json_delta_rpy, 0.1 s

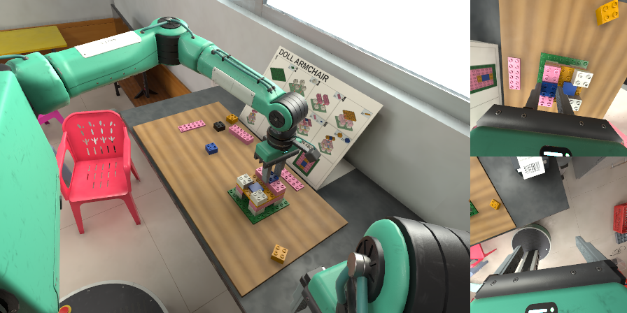R 441 -334 268, 0 0 -100, 0 -100 0, 110. L 621 68 94, 1 1 -100, -98 -18 -1, 31. Base. Camera 288 -346 642, 34 64 -69, 92 -39 8

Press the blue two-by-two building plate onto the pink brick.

{"left": {"position": {"x": 0.5, "y": 0.0, "z": 4.6}, "grip": 0.00}}
